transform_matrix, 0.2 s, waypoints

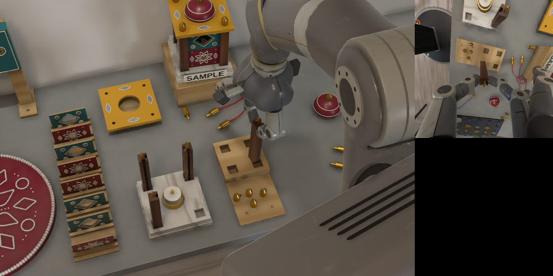R 462 -97 1005, 4 -1 -100, 100 -7 4, 12, tips 0 -19 175, 30 108 170, 0 16 177, -30 104 172. Base. Camera -81 334 1931, 50 -29 -82, -49 -87 1
matrix: 0.066 0.997 0.037 0.462 0.998 -0.066 -0.005 -0.097 -0.003 0.037 -0.999 1.005; gripper: 0.012; thumb: 0.000 -0.019 0.175; index: 0.030 0.108 0.170; middle: 0.000 0.016 0.177; ring: -0.030 0.104 0.172
base: 0.000 0.000 0.000

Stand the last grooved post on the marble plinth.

matrix: -0.320 0.947 0.036 0.452 0.947 0.320 0.009 -0.056 -0.003 0.037 -0.999 1.019; gripper: 0.000; thumb: 0.000 -0.006 0.169; index: 0.030 0.104 0.172; middle: 0.000 -0.006 0.167; ring: -0.030 0.095 0.176
